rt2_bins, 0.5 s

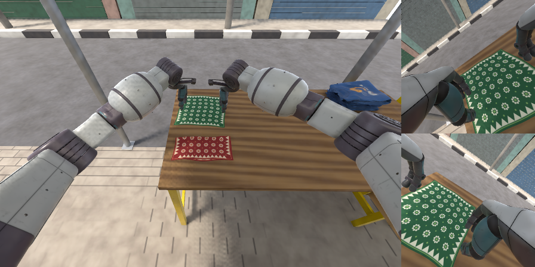R 885 -123 881, -10 1 -100, 99 -6 -10, 40, tips 21 28 153, 30 88 155, 6 88 154. L 906 100 883, -9 1 -100, -99 6 9, 40, tips 21 -28 153, 30 -88 155, 6 -88 155. Base. Head 0 48. Camera 205 0 1416, 67 0 -74, 0 -100 0

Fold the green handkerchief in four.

0 162 130 108 126 114 125 169 128 128 128 128 128 128 128 128 128 162 130 108 127 113 126 171 128 128 128 128 128 128 128 128 128 128 128 128 128 128
